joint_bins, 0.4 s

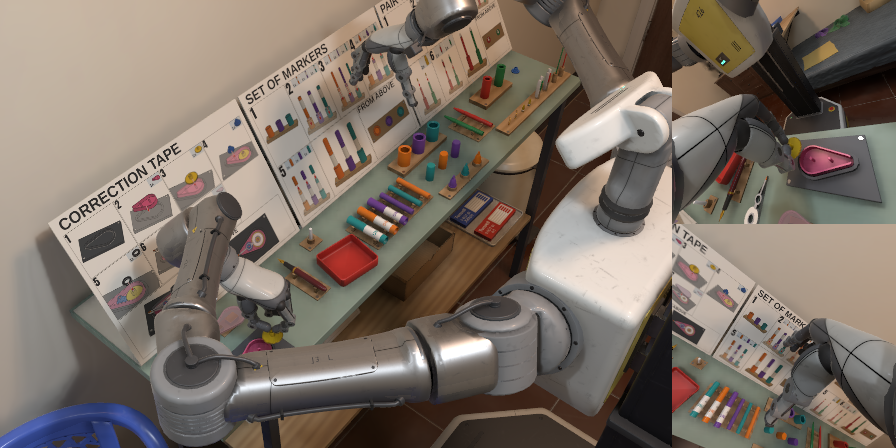R joints 91 59 -48 111 -104 100 -113, 548 -123 303, 0 0 -100, 100 0 0, 104, tips 9 -10 133, 25 112 135, 7 113 135, -11 113 131. L joints 71 71 -70 108 134 -90 -100, 475 275 53, -10 -6 -99, 86 49 -11, 0, tips 18 -42 123, 19 -60 124, 7 -47 73, -11 -44 65. Torso joints 588. Base. Camera -103 799 1123, 44 -53 -72, -77 -64 0

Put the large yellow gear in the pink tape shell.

128 128 128 128 128 128 128 255 128 128 128 128 128 128 128 128 128 128 128 128 122 130 128 118 124 122 116 0 128 127 128 128 128 128 128 127 127 128 127 127 128 128 128 128
